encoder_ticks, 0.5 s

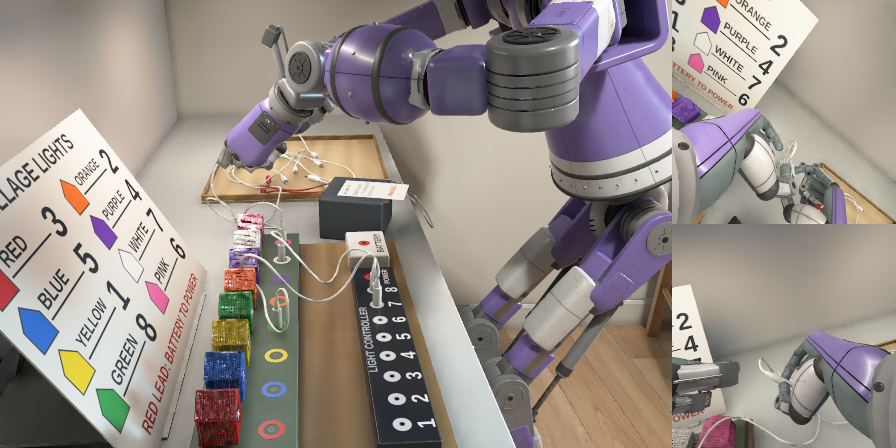R joints 93 16 -86 102 15 -78 134, 566 98 121, 34 57 -75, 86 -51 1, 0, tips 18 36 106, 19 55 109, 7 45 63, -10 43 56. L joints 98 63 -79 110 71 -44 116, 560 142 177, 16 -86 -48, -71 -44 56, 13, tips 17 -27 106, 17 -67 107, 7 -43 74, -10 -41 66. Torso joints 421. Base. Camera 463 1116 465, -4 -92 -40, -100 5 -1
3105,2236,1065,3207,2214,1162,3577,0,18,36,106,19,55,109,7,45,63,-10,43,56,3165,2766,1149,3303,2859,1548,3365,13,17,-27,106,17,-67,107,7,-43,74,-10,-41,66,421,0,0,2048

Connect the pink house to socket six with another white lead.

3032,2238,1066,3224,2036,1178,3735,0,20,56,93,23,35,94,7,45,64,-10,43,57,3165,2735,1134,3296,2822,1553,3405,13,17,-27,106,17,-66,107,7,-44,73,-10,-41,67,421,0,0,2048
